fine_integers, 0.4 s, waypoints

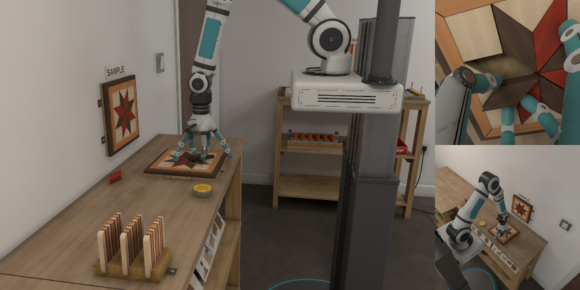R 460 18 39, -1 1 -100, 36 -93 -1, 36, tips 0 -26 146, 93 -30 143, 15 21 146, -15 21 146, -94 -31 143. Base. Camera 188 1240 465, 17 -94 -30, -98 -17 0
46020,1792,3875,-30794,-5797,97,3633,0,-2602,14611,9293,-3022,14275,1535,2136,14629,-1497,2146,14638,-9393,-3084,14293,0,0,0

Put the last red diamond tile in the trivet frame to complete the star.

46005,1810,3876,-30796,-5796,98,4221,0,-2873,14591,9300,-3027,14267,1735,2385,14630,-1712,2368,14635,-9382,-3088,14301,0,-21,1
